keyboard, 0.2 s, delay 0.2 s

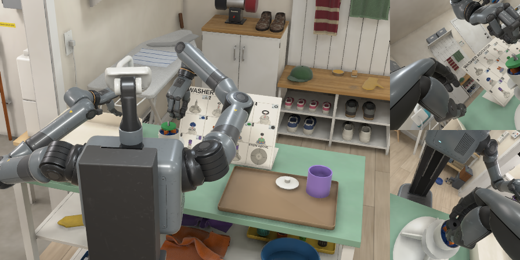R -51 874 1799, 0 100 0, -57 0 -82, 21, tips 17 29 123, 25 66 125, 6 66 124, -13 42 57. L -273 875 1851, 39 81 43, -55 58 -60, 36, tips 17 -20 123, 26 -73 124, 6 -73 124, -15 -73 121. Base. Camera 1161, 0 46 89, 100 -1 0

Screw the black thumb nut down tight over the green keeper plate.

R> a9 f3 w1 q2 x15
